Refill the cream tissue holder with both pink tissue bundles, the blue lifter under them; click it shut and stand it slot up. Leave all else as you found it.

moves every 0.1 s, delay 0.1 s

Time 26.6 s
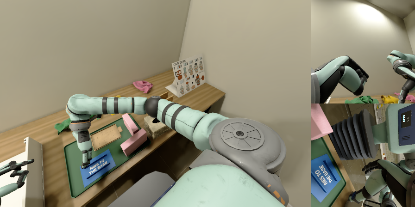C545 R429612286460587471560500420068t512499604i517580605m503580605e502579324 L401594275543525587557567453000t518463568i514459604m505463562e413606157 E464543

hold
hold
hold
Lt500500501i500498501
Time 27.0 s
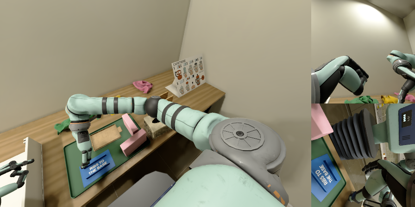C545 R429611286460587471559500419068t512499604i517580605m503580605e502579324 L400594275543525587557567452000t518463568i514459604m505463562e412606156 E464543

Lt498502514i498483504m500498508
R502498500 Lt497517530i499459500m499483526
Lt496541533i502442489m498451534
Lt496561512i501447482m499431520
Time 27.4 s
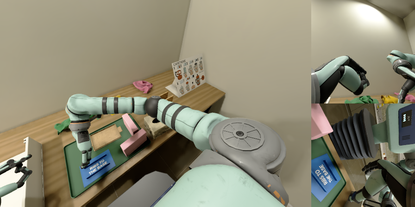C545 R429611286460587471559500419068t512499604i517580605m503580605e502579324 L400594275543525587557567452029t515477596i513424607m504448589e412606156 E464543

Lt496552495i503467484m500446504
Lt498532486i504485489m501471494
Lt500513490i503493493m500488494
Li502495494
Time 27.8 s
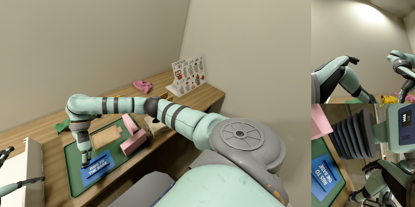C545 R429611286460587471559500419068t512499604i517580605m503580605e502579324 L400594275543525587557567452081t512529591i517392592m504393593e412606156 E464543

Li501498497
E505500
Lt500500499 E526500
E557501
